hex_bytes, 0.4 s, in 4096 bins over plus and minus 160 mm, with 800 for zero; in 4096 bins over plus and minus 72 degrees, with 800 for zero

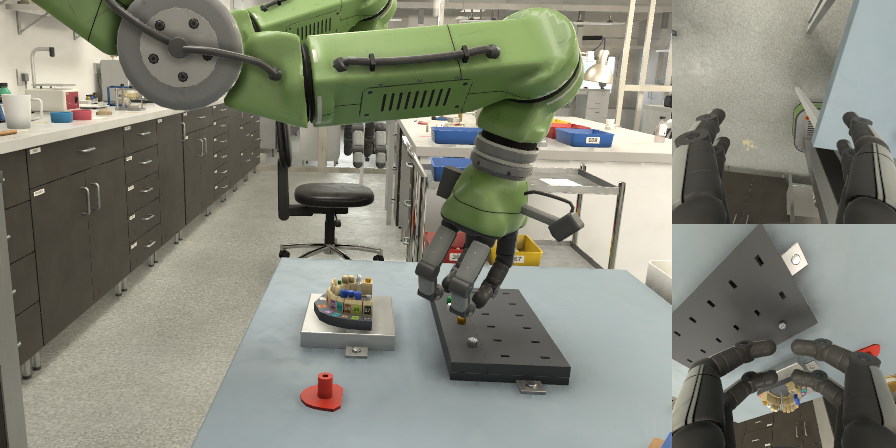R 130 236 631, -19 97 14, -58 0 -81, 14, tips 18 -15 131, 18 15 131, -18 15 131, -18 -15 131. L 50 141 1096, 0 100 0, 9 0 -100, 126, tips 18 74 147, 18 -74 147, -18 -74 147, -18 74 147. Base. Camera 298, 1 24 97, 100 -2 0

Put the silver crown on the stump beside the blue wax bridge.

86A7F796B7FE80480AE3F8008008008008008008008008008008008007FC8037FD800800800000800800800800800800800800800800800800800800800
